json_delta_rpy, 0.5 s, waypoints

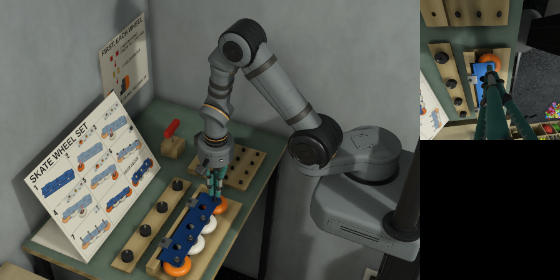R 454 67 85, -1 0 -100, -75 -67 1, 7. Base. Camera -27 1135 1304, 32 -68 -66, -90 -43 1

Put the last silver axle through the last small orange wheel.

{"arm": {"position": {"x": -0.3, "y": 0.0, "z": -15.4}, "grip": 0.00}}
